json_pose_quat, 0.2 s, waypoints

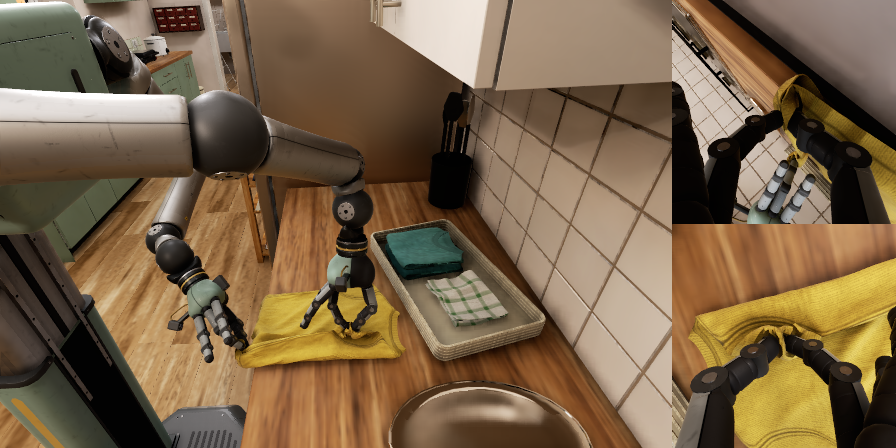R 543 -37 963, -6 -34 -94, -98 19 -1, 1, tips 0 -12 145, 23 88 140, 0 7 148, -23 88 140. L 319 -52 941, 63 -62 -47, 17 70 -69, 0, tips 0 10 146, 23 -87 141, 0 -7 148, -23 -87 141. Base. Camera 524 -529 1524, 0 84 -55, 100 -3 -4
{"right": {"position": [0.543, -0.037, 0.963], "rotation": [0.135, 0.625, -0.761, 0.115], "gripper": 0.001, "thumb": [0.000, -0.012, 0.145], "index": [0.023, 0.088, 0.140], "middle": [0.000, 0.007, 0.148], "ring": [-0.023, 0.088, 0.140]}, "left": {"position": [0.319, -0.052, 0.941], "rotation": [0.341, -0.055, 0.857, -0.383], "gripper": 0.000, "thumb": [0.000, 0.010, 0.146], "index": [0.023, -0.087, 0.141], "middle": [0.000, -0.007, 0.148], "ring": [-0.023, -0.087, 0.141]}, "base": [0.000, 0.000, 0.000]}

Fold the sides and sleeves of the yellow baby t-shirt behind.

{"right": {"position": [0.543, -0.032, 0.957], "rotation": [0.147, 0.615, -0.764, 0.129], "gripper": 0.000, "thumb": [0.000, -0.007, 0.143], "middle": [0.000, -0.001, 0.143]}, "left": {"position": [0.319, -0.048, 0.939], "rotation": [0.326, -0.099, 0.851, -0.399], "thumb": [0.000, 0.000, 0.142], "index": [0.023, -0.089, 0.140], "middle": [0.000, 0.009, 0.142], "ring": [-0.023, -0.089, 0.140]}, "base": [0.001, 0.000, 0.000]}
